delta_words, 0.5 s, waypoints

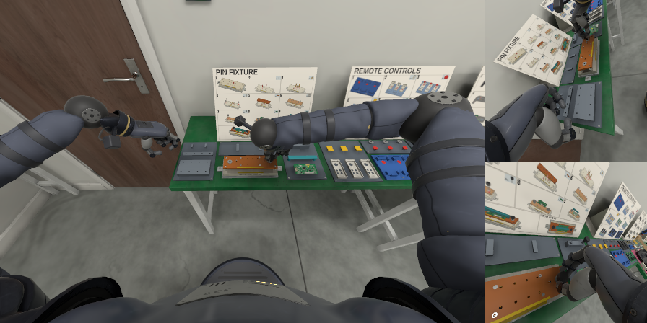R 110 466 386, -1 100 1, 66 0 75, 17, tips 17 28 124, 24 61 125, 6 60 125, -10 43 56, -22 41 51. L -261 419 367, 0 100 0, -81 1 -58, 11, tips 18 -28 106, 17 -66 108, 7 -43 74, -10 -40 66, -21 -39 59. Base. Head 0 52. Camera 1343, 0 79 61, 100 0 0

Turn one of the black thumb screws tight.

R near 2 cw 48 tipright 1 close 15t499511497i498490497m500493497r500499500l501499500 L near 1 open 1t500500500i500500500m500500500r500500500l500500500 E499500
